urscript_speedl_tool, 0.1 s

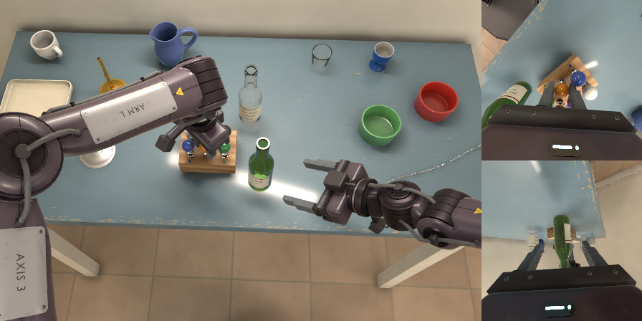R 115 818 337, -74 53 42, -50 0 -87, 80. L -78 838 424, 0 100 1, -68 0 73, 29. Camera 1721, 0 91 42, 100 0 0

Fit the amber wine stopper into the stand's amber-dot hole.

speedl(in_tool([-0.001, 0.004, -0.002, 0.00, 0.00, 0.00]), a=5) # right
rq_move(70) # right
speedl(in_tool([0.000, 0.000, 0.000, 0.00, 0.00, 0.00]), a=5) # left
rq_move(159) # left
